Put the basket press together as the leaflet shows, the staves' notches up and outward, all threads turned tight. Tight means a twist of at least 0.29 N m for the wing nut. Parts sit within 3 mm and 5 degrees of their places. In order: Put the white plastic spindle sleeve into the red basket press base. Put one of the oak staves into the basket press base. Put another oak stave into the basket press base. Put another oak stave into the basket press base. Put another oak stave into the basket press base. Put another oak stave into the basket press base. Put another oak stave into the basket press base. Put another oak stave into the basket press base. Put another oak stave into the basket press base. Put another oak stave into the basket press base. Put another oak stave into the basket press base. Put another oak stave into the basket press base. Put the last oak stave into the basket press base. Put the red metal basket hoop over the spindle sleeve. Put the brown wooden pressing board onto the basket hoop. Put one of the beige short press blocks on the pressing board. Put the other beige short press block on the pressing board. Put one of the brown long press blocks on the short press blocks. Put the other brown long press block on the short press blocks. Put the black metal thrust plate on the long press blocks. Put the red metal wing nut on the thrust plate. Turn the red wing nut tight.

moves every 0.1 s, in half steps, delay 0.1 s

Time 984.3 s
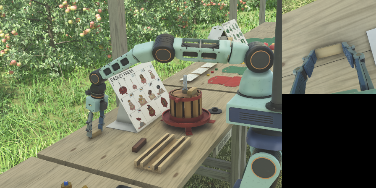C518 R434668637483598512557500582069e519565595

R514462497
R542440490500498500500
R575430485e529376459
R598422481502498499500e545364455
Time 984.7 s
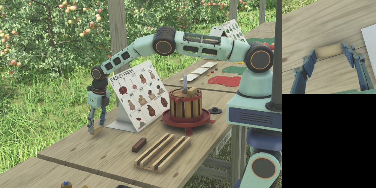C518 R438661636482598511557501582069e521553592

R606424479501498497500e556374463
R606426479e564388472
R608424480498498496500e573394475
R608422480
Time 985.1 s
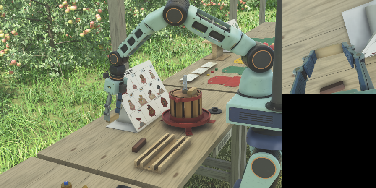C518 R460644631481598512555500583069e533524584

R606422481501498497500
R607428487501498497500
R612432496498498496500
R614446522498498496500
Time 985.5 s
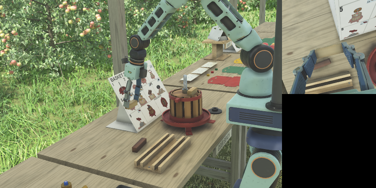C518 R484627627481597512554500584069e553503579

R613462547
R606478570499498498500
R603490585
R600498593501498497500
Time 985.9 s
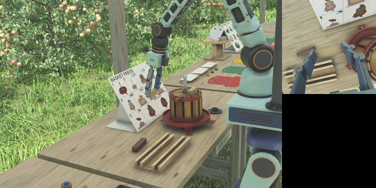C518 R508618635481598511552501586069e572492584

R595500593
R592502591
R587508582502498499500
R562518557e494508528
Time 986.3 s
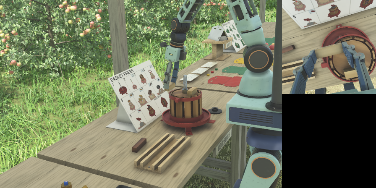C518 R530618655482598510551501586069e579491593

R531526531
R508520512
hold
R500500500
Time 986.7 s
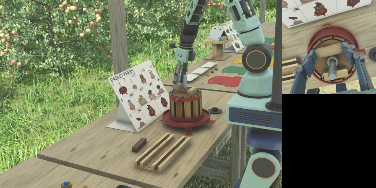C518 R539623663482598510550500587069e577492598

hold
R500502500
R500508500497500499500
R497516499
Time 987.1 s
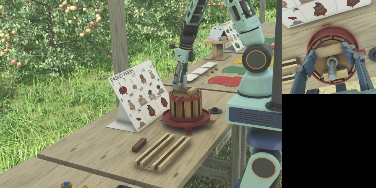C518 R539623663482598510550500587069e577492598

R496518500
R498514501500498500500
R500508500
R500506500
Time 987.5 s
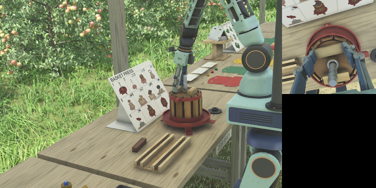C518 R538626663482598509549501587069e575494601

hold
hold
R502502499
R504500498
hold
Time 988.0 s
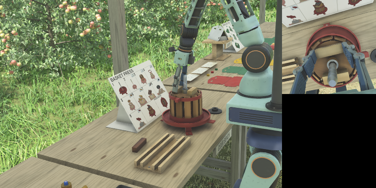C518 R538626663482598509549501587069e575494601

R502502499500500500517
hold
hold
hold
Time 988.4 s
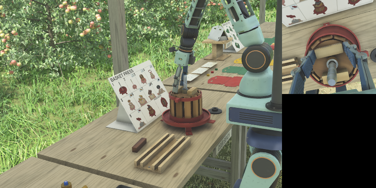C518 R539627663482598509549501587081e575494601

hold
hold
R500482500
R495464498500500500504
R473462487499500498500
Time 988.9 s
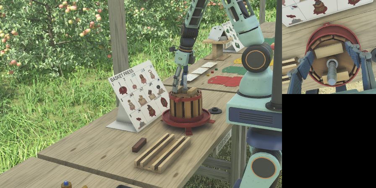C518 R539625663482598509549501587086e576493600

R448472472498498496509
R421490452496498493500
R406510433496498493508
R405530417496496493500
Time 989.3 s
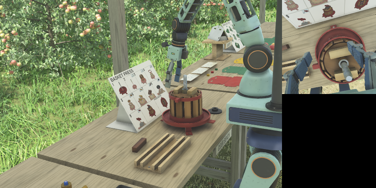C518 R528619657485599508549501587097e574493595

R417540409496496493508
R430548403496496493500e443528461
R437556400496496493508e441532458
R441558400496496493500e446534462
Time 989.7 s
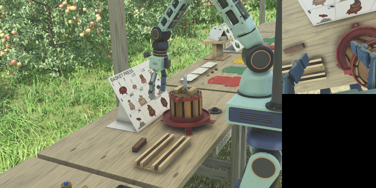C518 R510627637491599505546500589110e561498587

R441558400496496496508e447538461
R441558400496496496500
R442560401495496494506
R449572416496496496500
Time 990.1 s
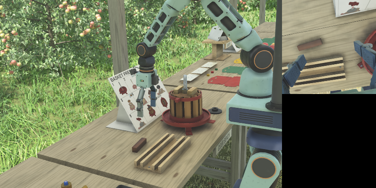C518 R496640615497600502544499590123e549507578

R462580432496496497500
R478570460497498499500
R490548485
R499524498
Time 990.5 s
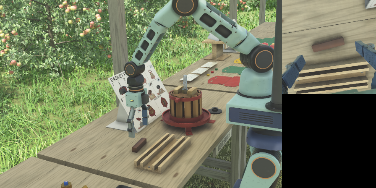C518 R488656600500600500542500591128e538519573

R499506503
hold
hold
R500510500
